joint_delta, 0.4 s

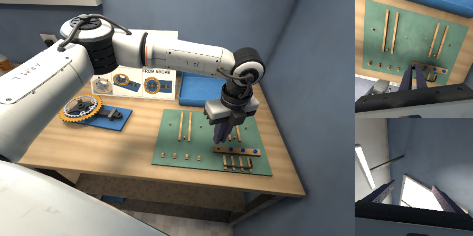R joints 167 -6 145 8 90 57 -124, 385 -15 1883, 63 71 32, 44 2 -90, 128. L joints 94 13 -98 87 -86 83 112, 461 10 939, 1 0 -100, 62 -79 0, 12. Torso joints 391. Base. Head 22 48. Camera 143 30 1359, 62 26 -74, 38 -92 0

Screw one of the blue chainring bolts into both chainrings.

L537627514587524530576495 B500500500
